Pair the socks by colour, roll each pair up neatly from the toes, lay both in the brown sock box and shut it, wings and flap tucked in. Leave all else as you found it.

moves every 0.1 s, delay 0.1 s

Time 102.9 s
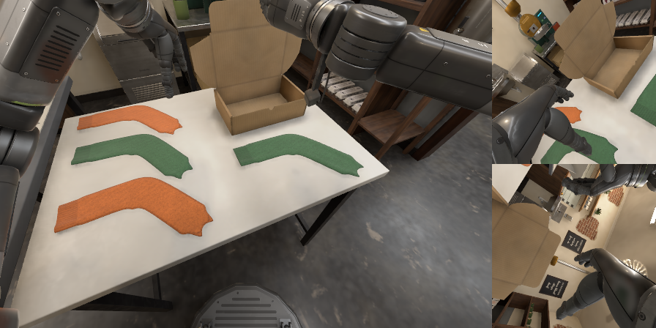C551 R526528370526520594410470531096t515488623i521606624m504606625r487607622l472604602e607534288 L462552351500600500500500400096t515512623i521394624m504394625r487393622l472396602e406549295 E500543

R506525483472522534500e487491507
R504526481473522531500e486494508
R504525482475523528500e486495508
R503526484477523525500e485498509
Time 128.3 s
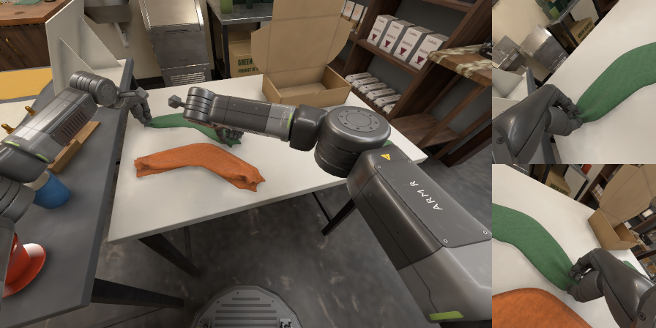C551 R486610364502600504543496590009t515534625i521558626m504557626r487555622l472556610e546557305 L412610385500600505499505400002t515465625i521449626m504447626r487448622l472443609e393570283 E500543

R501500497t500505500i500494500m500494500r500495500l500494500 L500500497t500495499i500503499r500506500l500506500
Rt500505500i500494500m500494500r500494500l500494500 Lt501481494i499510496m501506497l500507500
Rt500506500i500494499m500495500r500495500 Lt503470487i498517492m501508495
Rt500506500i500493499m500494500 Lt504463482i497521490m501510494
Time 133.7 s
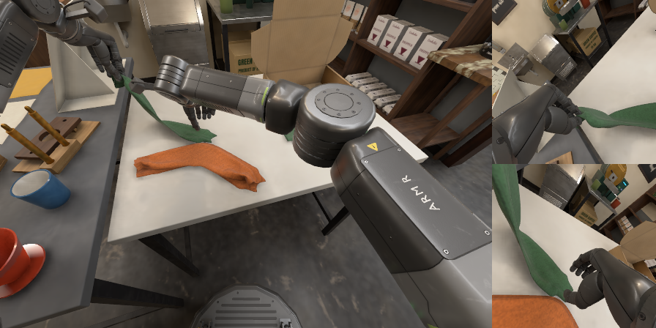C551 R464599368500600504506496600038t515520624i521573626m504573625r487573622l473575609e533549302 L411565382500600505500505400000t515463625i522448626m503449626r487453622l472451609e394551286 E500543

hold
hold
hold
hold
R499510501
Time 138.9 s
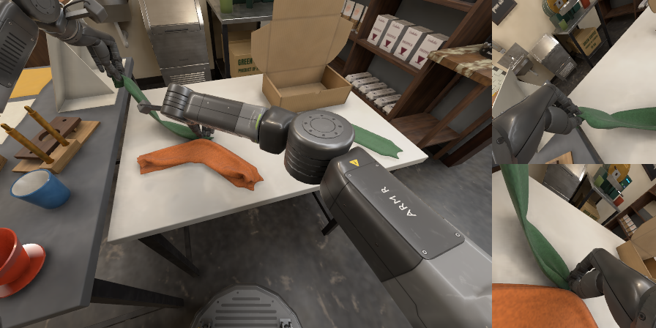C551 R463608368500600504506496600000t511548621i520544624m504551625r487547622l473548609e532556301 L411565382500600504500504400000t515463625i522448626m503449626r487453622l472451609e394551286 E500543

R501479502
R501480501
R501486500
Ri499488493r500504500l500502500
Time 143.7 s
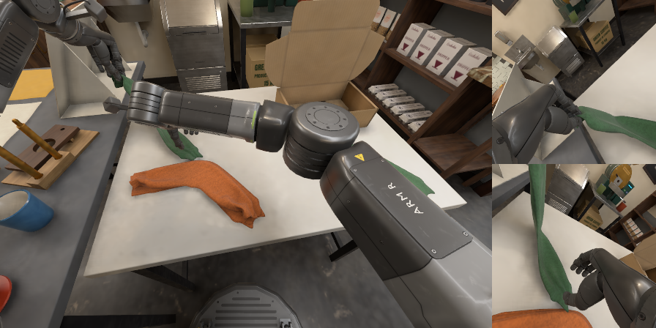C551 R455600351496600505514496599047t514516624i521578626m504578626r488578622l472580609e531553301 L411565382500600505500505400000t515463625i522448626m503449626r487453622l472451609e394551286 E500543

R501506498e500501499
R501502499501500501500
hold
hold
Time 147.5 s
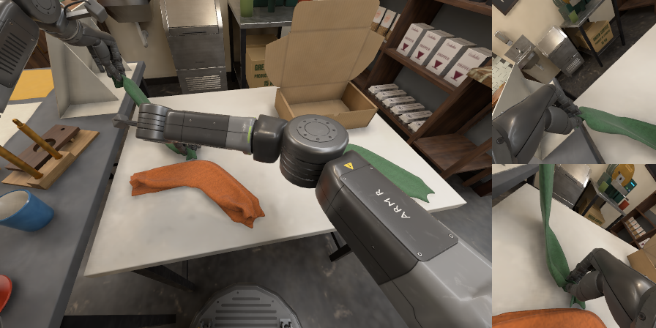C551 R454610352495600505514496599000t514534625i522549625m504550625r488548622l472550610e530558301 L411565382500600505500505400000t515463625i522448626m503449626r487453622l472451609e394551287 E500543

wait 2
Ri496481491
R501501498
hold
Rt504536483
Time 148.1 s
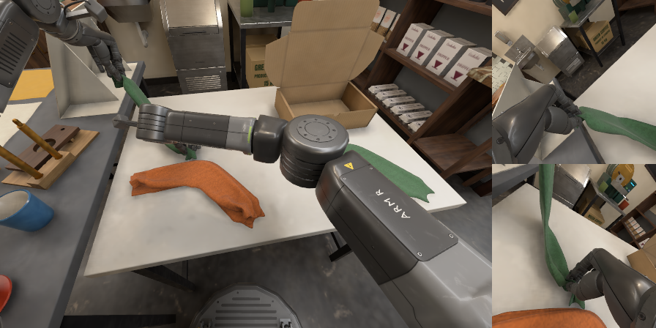C551 R454610352495600505514495599000t515535625i522549625m505550625r488547622l472549610e530558301 L411565382500600505500505400000t515463625i522448626m503449626r487453622l472451609e394551287 E500543

R501501497
hold
Ri497480490
hold
R501502497
hold
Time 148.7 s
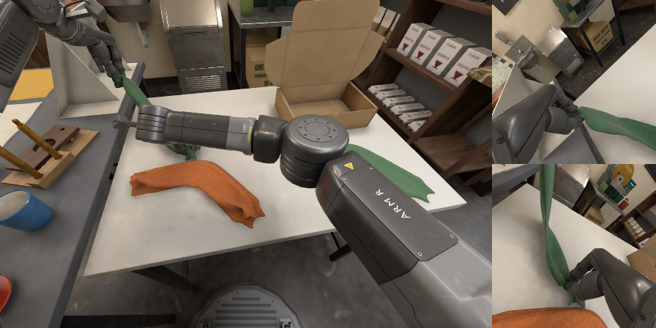C551 R454610351495600506514495599000t514535625i521550625m505550625r488547622l472549610e530558301 L411565382500600505500505400000t515463625i522448626m503449626r487453622l472451609e394551287 E500543

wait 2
R501501497
hold
R501502497
hold
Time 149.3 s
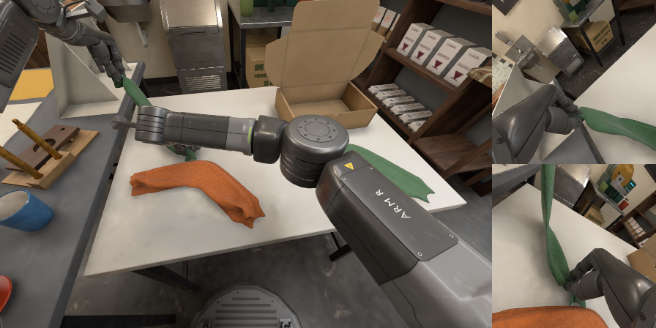C551 R454610351495600506514495599000t514535625i521550625m505550625r488547622l472549610e530558301 L411565382500600505500505400000t515463625i522448626m503449626r487453622l472451609e394551287 E500543

hold
R502495498
R502487499
R502477501i498480490
R501471501e497482500
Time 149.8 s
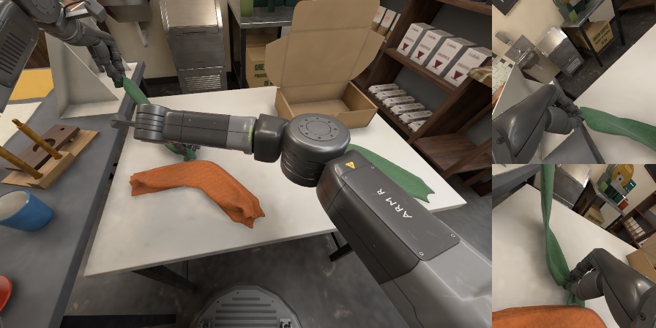C551 R454607351495600505514495599000t514535625i521550625m505550625r488547622l472549610e530556301 L411565382500600504500504400000t515463625i522448626m503449626r487453622l472451609e394551286 E500543

R501467502
R501469502
R501479501
hold
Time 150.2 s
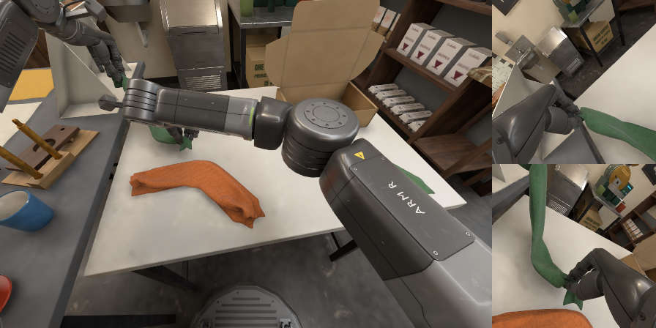C551 R454595352495600505514495599000t515535625i522550625m505550626r488547622l472549610e530549301 L411565382500600505500505400000t515463625i522448626m503449626r487453622l472451609e394551286 E500543

hold
hold
hold
R512487502500501499500
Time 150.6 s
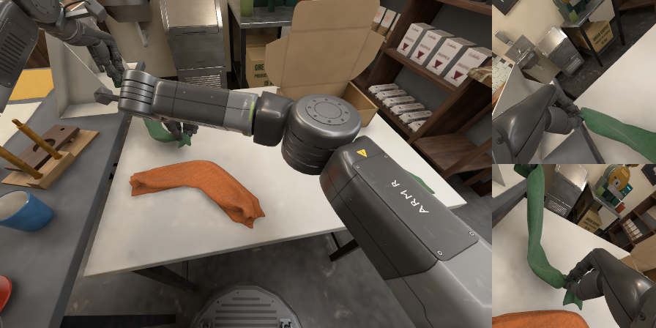C551 R454594352495600505514495599000t515535625i522550625m505550626r488547622l472549610e530549301 L411565382500600504500504400000t515463625i522448626m503449626r487453622l472451609e394551286 E500543

R522476507
R528469510500502499500
R528471509499502499500
R527471509499501498500e516480502
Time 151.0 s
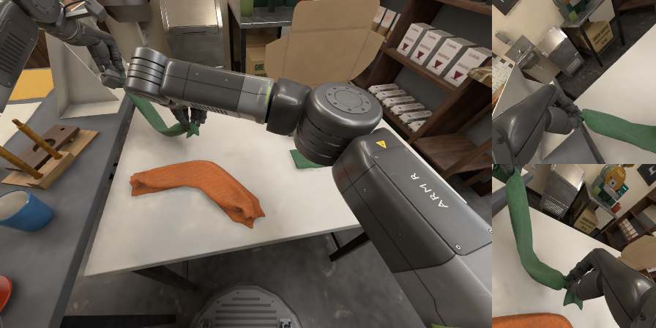C551 R463584355497600505516496599000t515535625i522550625m505550626r488547622l472549610e537544303 L411565382500600505500505400000t515463625i522448626m503449626r487453622l472451609e394551286 E500543

R527471509500501498500e516474501
R526470509500502498500e514475499
R527471509e513482500
R527471510499502499500e513485499
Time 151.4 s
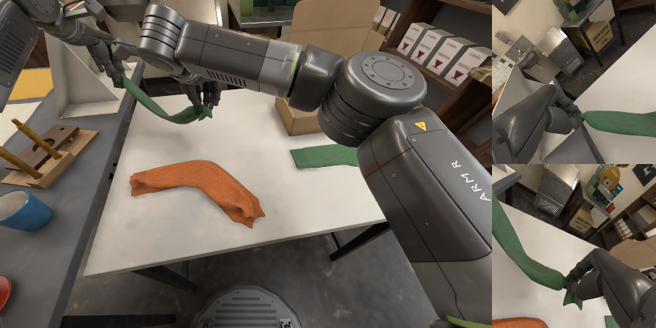C551 R475571360500600504518496598000t515535625i522550625m505550626r488547622l472549610e544535303 L411565382500600505500505400000t515463625i522448626m503449626r487453622l472451609e394551286 E500543

R526473509500501499500
R517482505500501499500
R507492501
hold
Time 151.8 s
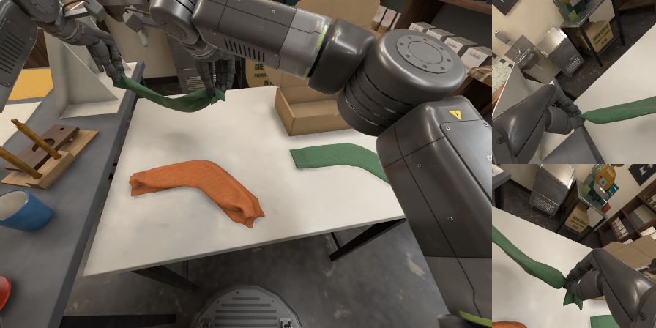C551 R481565362501600504519496598000t515535625i522550625m505550626r488547622l472549610e548531303 L411565382500600505500505400000t515463625i522448626m503449626r487453622l472451609e394551286 E500543

hold
hold
hold
hold
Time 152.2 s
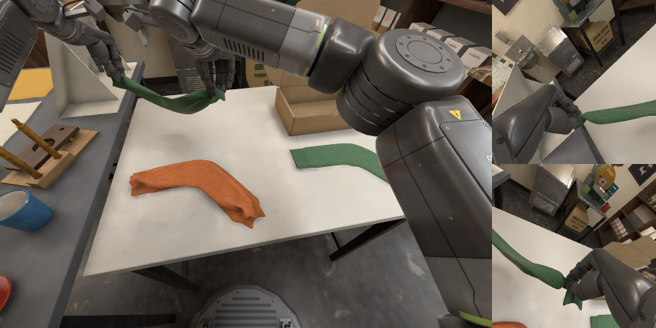C551 R481565362501600504519496598000t515535625i522550625m505550626r488547622l472549610e548531303 L411565382500600505500505400000t515463625i522448626m503449626r487453622l472451609e394551286 E500543

hold
hold
hold
hold
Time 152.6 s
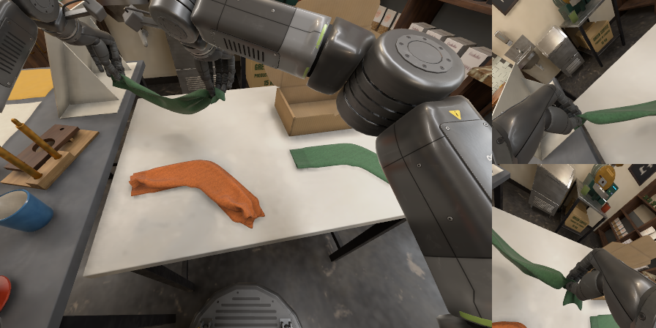C551 R481565362501600504519496598000t515535625i522550625m505550626r488547622l472549610e548531303 L411565382500600505500505400000t515463625i522448626m503449626r487453622l472451609e394551286 E500543

hold
hold
B500499499
B500491491
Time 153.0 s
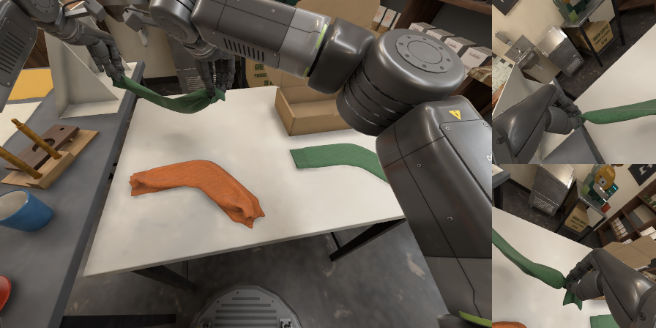C551 R481565362501600504519496598000t515535625i522550625m505550626r488547622l472549610e548531303 L411565382500600505500505400000t515463625i522448626m503449626r487453622l472451609e394551286 E500543

B498476476
L505497499 B497460460
B495449448
B495445444
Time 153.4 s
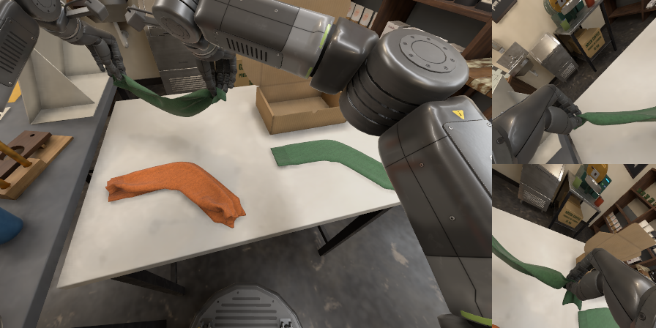C551 R483565362501600504519496598000t514535625i522550625m505550626r488547622l472549610e551531302 L413565382500600505499505400000t515463625i522448626m503449626r487453622l472451609e396551286 E500543

B495449448
B497460459
B498474473
hold
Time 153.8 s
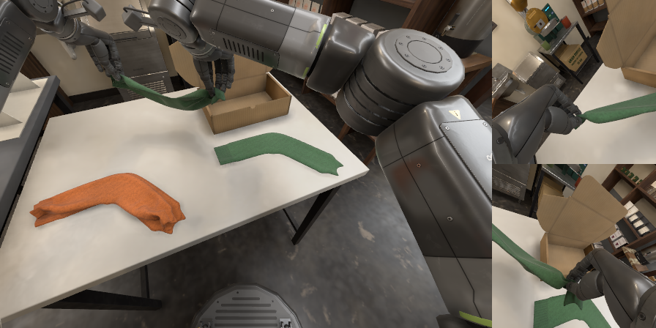C551 R480565362500600504519496598000t514535625i522549625m505550626r488547622l472549610e545531302 L410564382499600504500504400000t515463625i522448626m503449626r487453622l472451609e391551286 E500543

hold
hold
hold
hold
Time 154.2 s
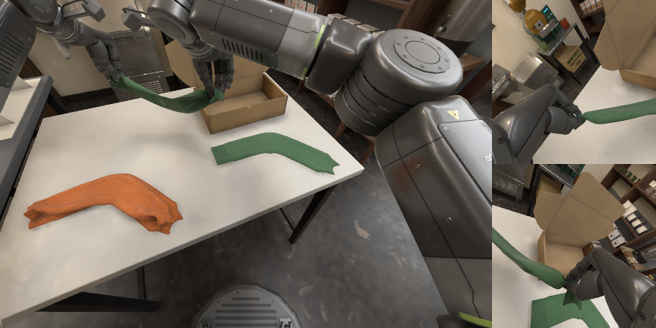C551 R481565362501600504519496598000t514535625i522549625m505550626r488547622l472549610e548531302 L410566382500600504500504400000t515463625i522448626m503449626r487453622l472451609e395551286 E500543

hold
hold
hold
hold
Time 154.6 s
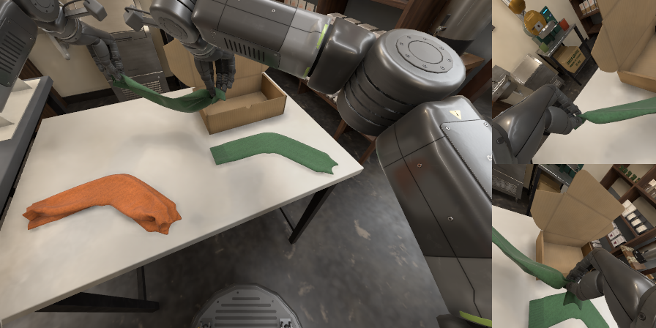C551 R481565362501600504519496598000t514535625i522549625m505550626r488547622l472549610e547531303 L411565382500600505500505400000t515463625i522448626m503449626r487453622l472451609e394551286 E500543

hold
hold
hold
hold
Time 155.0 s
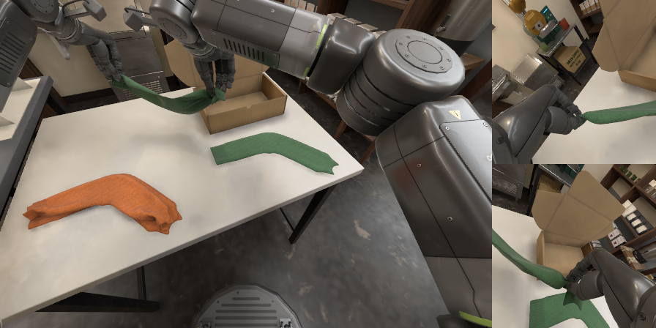C551 R481565362501600504519496598000t514535625i522549625m505550626r488547622l472549610e548531303 L411565382500600504500504400000t515463625i522448626m503449626r487453622l472451609e394551286 E500543

hold
hold
hold
hold
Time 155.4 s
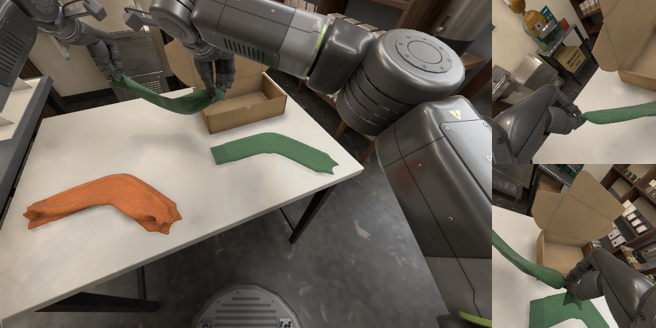C551 R481565362501600504519496598000t514535625i522549625m505550626r488547622l472549610e548531303 L411565382500600505500505400000t515463625i522448626m503449626r487453622l472451609e394551286 E500543

R524500503500499500500 L523500498500498500500
R548501507500497500500 L544501498500497500500
R563502511500496501500 L558502499500497501500
R563503510500496501500e555505498 L558501499500496501500
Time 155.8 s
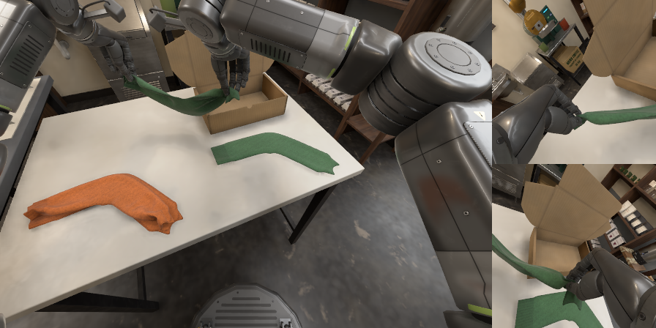C551 R499566366500600504515496599000t514535625i522549625m505550626r488547622l472549610e563533304 L428566382499600505503505400000t515463625i522448626m503449626r487453622l472451609e398552289 E500543

R560503510500497500500 L555502498500496500500
R558502509500497499500 L553502497500496499500
R559502509500497500500 L554502497500496499500e526497515
R559502510500496500500 L555502498500496500500
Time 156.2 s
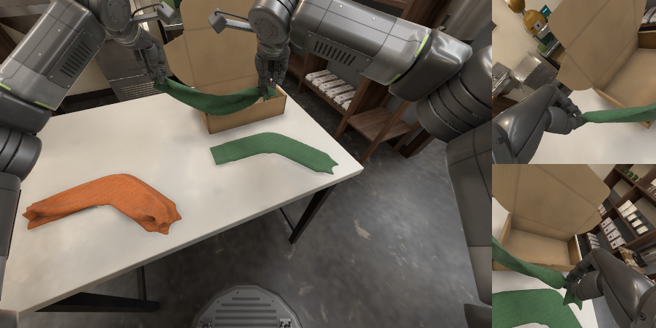C551 R523568370500600504511496599000t514535625i522550625m505550626r488547622l472549610e583535300 L449567381500600505509504401000t515463625i522448626m503449626r487453622l472451609e407552295 E500543

R561502510500496500500 L555502498500496501500
R560502510500496500500e538507484 L556503498500496500500
R559503509500497500500e534505483 L555502498500496500500
R556503508500497500500 L552503497500497500500
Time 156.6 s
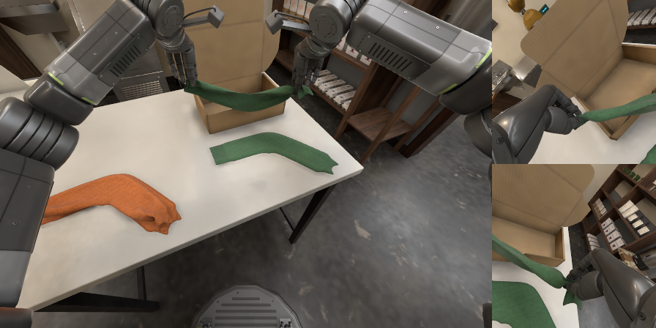C551 R544569374500600504506496600000t514535625i522550625m505550626r488547622l472549610e599538294 L469569381499600504514504401000t515463625i522448626m503449626r487453622l472451609e421551301 E500543

R546506502 L544506493500497500500
R535512494500498500500 L533512488
R518517484 L520518482
R505521476 L508522476
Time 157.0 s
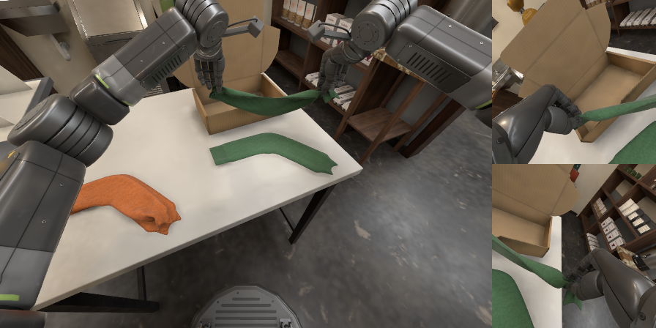C551 R558574373500600504503496600000t514535625i522550625m505550626r488547622l472549610e609543287 L483574377499600504517504402000t515463625i522448626m503449626r487453622l472451609e429553304 E500543

R497524472 L501525473
R496525471 L498525472e483517495
R496525470e515509487 L498525471e482516494
R496525470e514508487 L497525470500499500500
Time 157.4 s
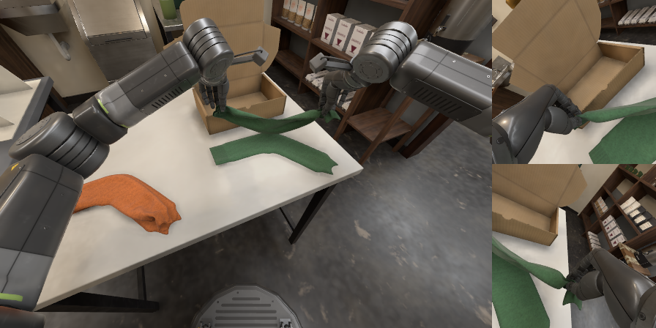C551 R558584361500600504503496600000t514535625i522550625m505550626r488547622l472549610e616548282 L484584366499600504517505402000t515463625i522448626m503449626r487453622l472451609e422560302 E500543

R496524470e511508488 L496524470
R496524470 L495525469
R496524469 L496524469
R496524469 L496524469
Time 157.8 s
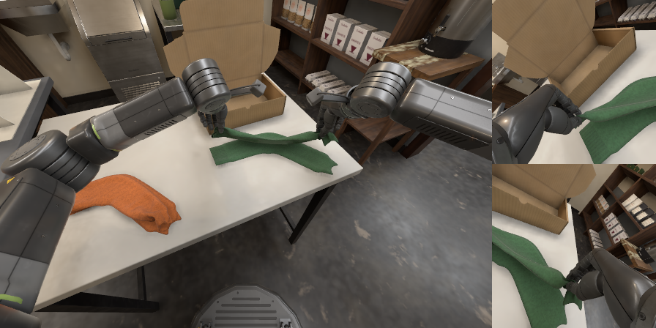C551 R557595349500600505503495600000t514535625i522550625m505550626r488547622l472549610e621552277 L483595354499600505518505402000t515463625i522448626m503449626r487453622l472451609e416568298 E500543

R497522475 L496522475
R497521481 L497522481
R498521491 L499521492
R499518499t505535484i497481491 L500518499t504465483i497522490r500499500l500499500
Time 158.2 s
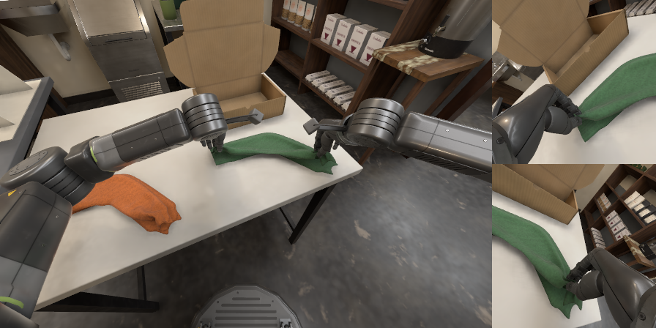C551 R556606342500600504503496600000t514535625i522550625m505550626r488547622l472549610e623556274 L482605347499600505518505402000t515463625i522448626m503449626r487453622l472451609e413574296 E500543

R500511502t503524490i498490495m500497497r499506501l499505500 L500511502t502476489i498511495m501502497r499493500l499494501
Rt501503497i499509500m499511500r499515501l498517501 Lt500499498i500493500m501489500r499482501l498483501
Rt501487500i500519501m499524502r499523500l499525501 L499498499t500515499i500480500m501476502r500476500l499477500
R499497499t501482500i500522499m500521500r500517499l500518500 L499497499t500519500i500479500m500480500r500480500l501482500
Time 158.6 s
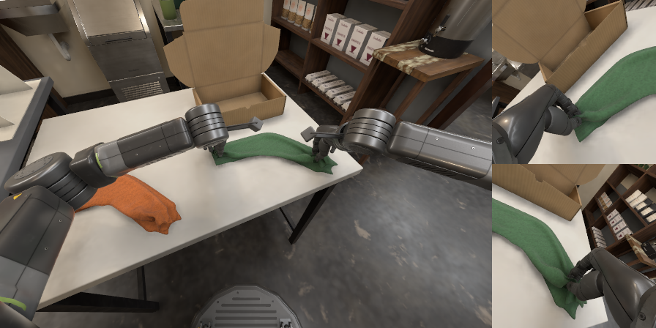C551 R556607342500600504503496600008t515536623i521557626m504561626r487561623l471564611e623557274 L482607347499600504518505402008t515464624i521443626m504439626r487438623l470437610e413575295 E500543

R499496499t500482501r501508499l501508499 L499496499i500484499m500487499r501490499l501491499
Rt500492500i500508499r501506499l501505499 Lt500507500i500493499m500497499r501495499l502494499
R499497499t500499500m500500499l501504499 L500497499
R500495499m500499500 L499495499r500499500
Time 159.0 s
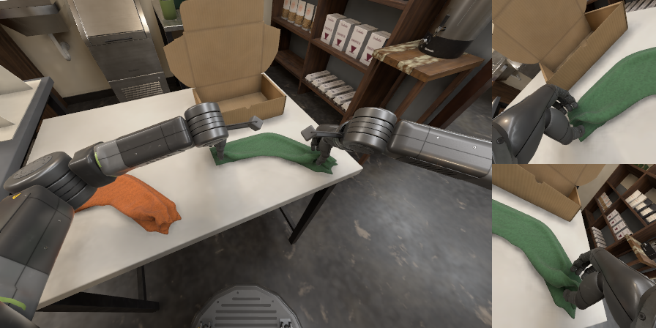C551 R556607342500600504503496600040t515519624i521574625m504574625r487572621l472575610e623557274 L482606347499600504518505402039t515480624i521427625m504426625r488426621l473425609e413575295 E500543

R499483497 L497484496l500499500
R499471495e501486499 L495472493e496485503
R498464493e501483499 L494464491e495481504
R498466493e502485499 L493465491
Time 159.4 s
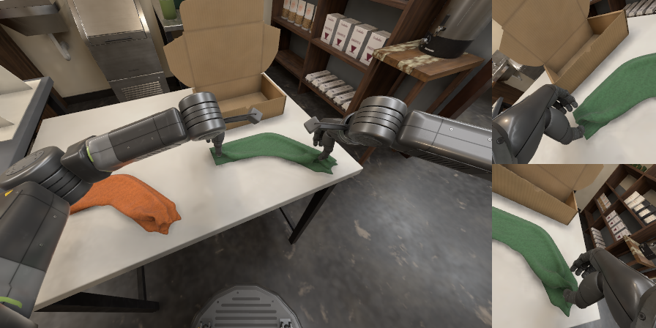C551 R556597341500600504503496600038t515520624i521574625m504573625r487574621l472576609e624552273 L480597345499600505518505402039t515480624i521426625m504427626r487426622l473424609e411570296 E500543

R498478495 L495478494
R499490498 L498491497
hold
R500499500
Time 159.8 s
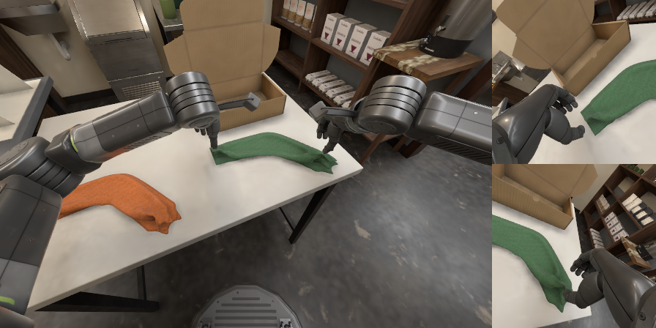C551 R555592340500600504503496600038t515520624i521574625m504573625r487574621l472576609e624550273 L479591343499600504518505402039t515480624i521426625m504427626r487426622l473424609e411567296 E500543

hold
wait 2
R498499499 L499499499
hold
R498499499 L498499499
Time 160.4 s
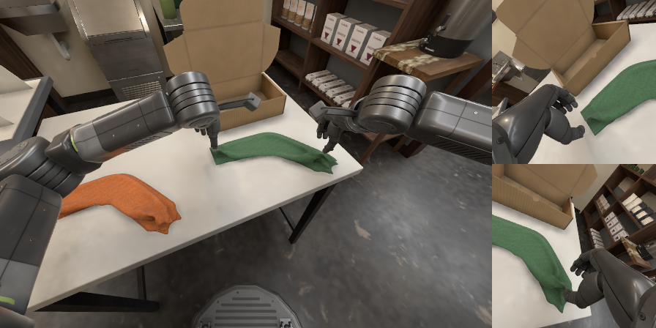C551 R555592340500600504503496600038t515520624i521574625m504573625r487574621l472576609e623550273 L479591343499600505518505402039t515480624i521426625m504427626r487426622l473424609e411567296 E500543

hold
hold
hold
B500500504
B500501515
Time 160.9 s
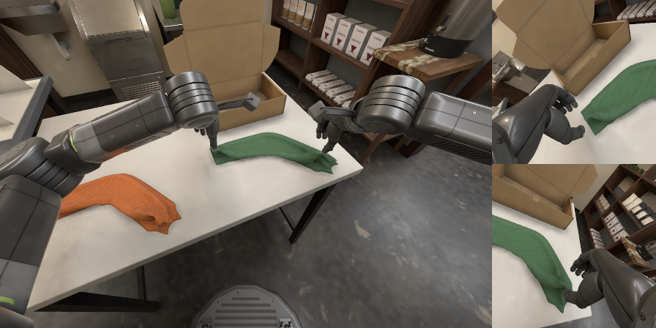C551 R555592340500600504503496600038t515520624i521574625m504573625r487574621l472576609e624550273 L479591343499600504518505402039t515480624i521426625m504427626r487426622l473424609e411567297 E500543

B500501532
B500502548
B500503561
B500504568
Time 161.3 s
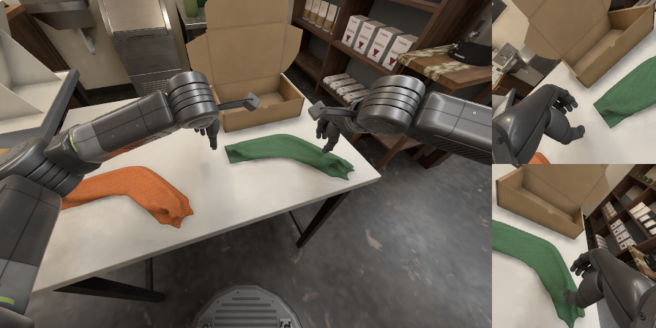C551 R555592340500600504503496600038t515520624i521574625m504573625r487574621l472576609e623550274 L479591343499600504518505402039t515480624i521426625m504427626r487426622l473424609e410567296 E500543

B500503570
L500499499 B500503569
B500503564
B501503551
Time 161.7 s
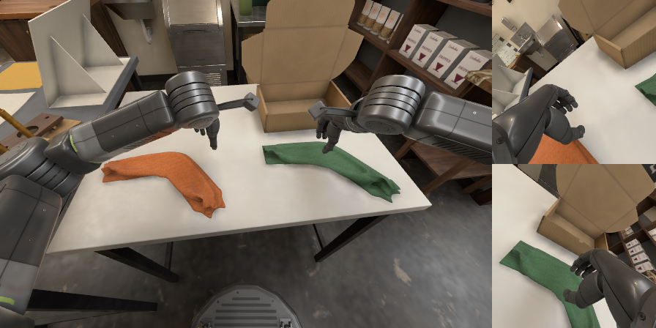C551 R555592340500600504503496600038t515520624i521574625m504573625r487574621l472576609e625550271 L479591343499600505518505402039t515480624i521426625m504427626r487426622l472424609e413567298 E500543

B501502537
B500501521
hold
hold
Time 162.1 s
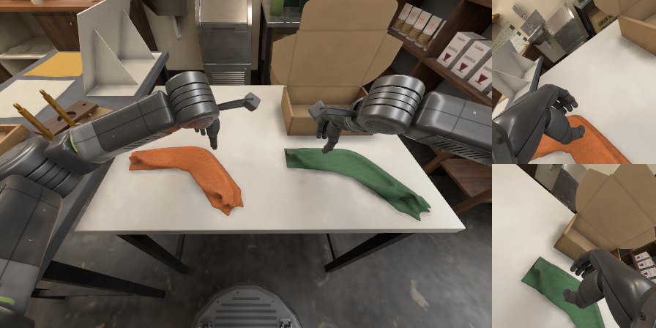C551 R555592340500600504503496600038t515520624i521574625m504573625r487574621l472576609e624550273 L479592343499600504518504402039t515480624i521426625m504427626r487426622l472424609e411567296 E500543

hold
hold
hold
hold
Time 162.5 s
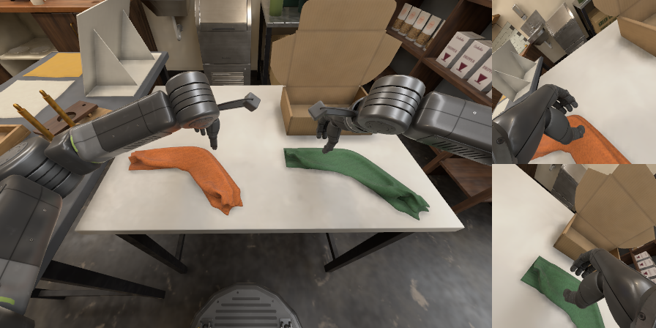C551 R555592340500600504503496600038t515520624i521574625m504573625r487574621l472576609e623550273 L479592343499600504518505402039t515480624i521426625m504427626r487426622l472424609e411567296 E500543

hold
R518497486500492500500t500497500i500503500m500504500r500503500l500503500 L481492490500503500500
R538495472501484500500t500491500i500508500m500509500r500509500l501506500 L462484481499506500500
R549493464501480500500 L451479475499508500500
R548493463501480500500l500505500 L451479474499508500500
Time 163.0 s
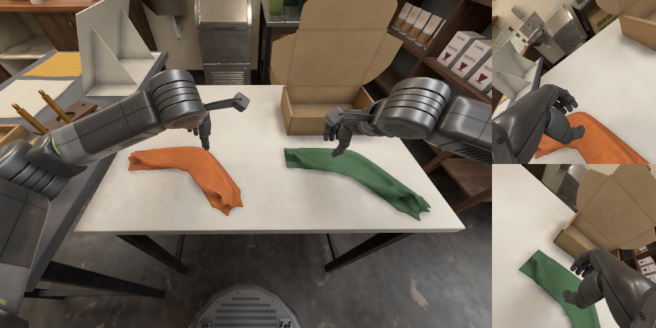C551 R565591333499600505489495599048t515515624i521579625m504579625r487579621l473580609e634550255 L470588339499600504513504401039t515480624i521426625m504427626r487426622l473424609e399566289 E500543

R548494466500480500500l499504500 L451481476499508500500
R547495467500480500500 L452482478499508500500e457487458
R548497467500481500500 L452482478499508500500
R546500467501482500500 L453481477499507500500
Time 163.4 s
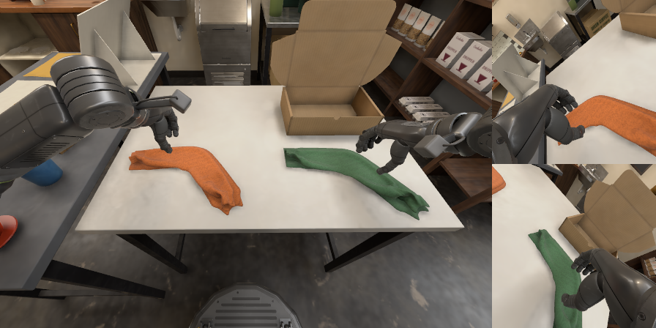C551 R584589320498600505462495592055t515512624i521581625m504582625r487582621l472584609e640551228 L450580330499600503501503400039t515480624i521426625m504427626r487426622l473424609e381561272 E500543

R545508468501486500500 L452481476498507500500
R542516471500491500500e496502458 L452481476498508500500
R540526472499495499500e494503463 L452481477499508500500
R536530475e494503467 L452481477499508500500e480482440
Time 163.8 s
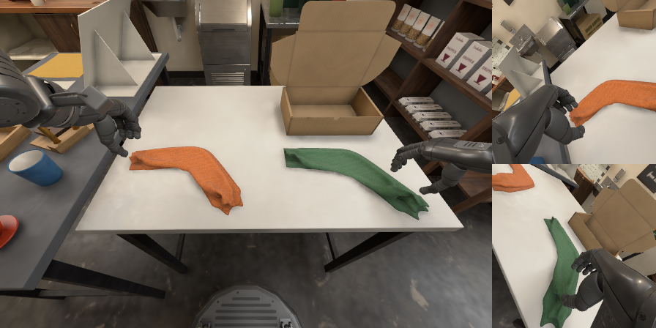C551 R603593308496600505447494585055t515511624i521581625m504582625r487582621l472585609e639551210 L431573320500600501490501400039t515480624i521426625m504427626r487426622l473424609e369556250 E500543

R523522483 L452481477499508500500
L455481479499507500500
R500501500500500500500 L471489487
L489496496499502500500
